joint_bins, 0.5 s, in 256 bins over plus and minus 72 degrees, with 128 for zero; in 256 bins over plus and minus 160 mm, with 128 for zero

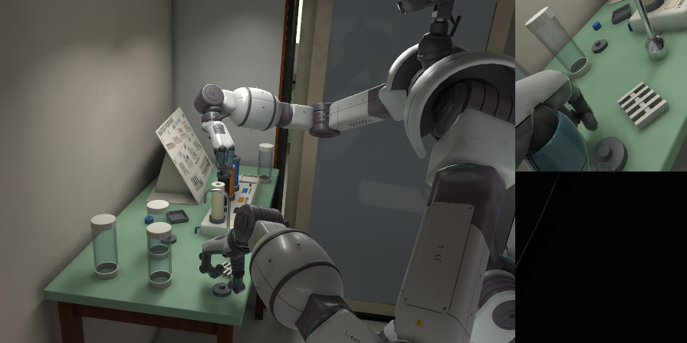R joints 70 48 -46 94 104 -98 -80, 629 -249 167, -2 4 -100, -49 87 4, 2, tips 24 41 133, 27 71 135, 9 56 78. L joints 37 51 -43 129 30 -63 29, 531 137 26, 4 -2 -100, -86 50 -4, 29, tips 24 -24 133, 25 -92 135, 9 -54 93. Torso joints 498. Base. Camera 315 1028 663, 15 -93 -34, -98 -18 6

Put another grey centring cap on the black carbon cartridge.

128 128 128 128 128 128 128 9 127 121 130 127 135 131 128 128 128 128 128 128 128 128 128 128 61 128 128 128 128 128 128 128 128 128 128 128 128 128
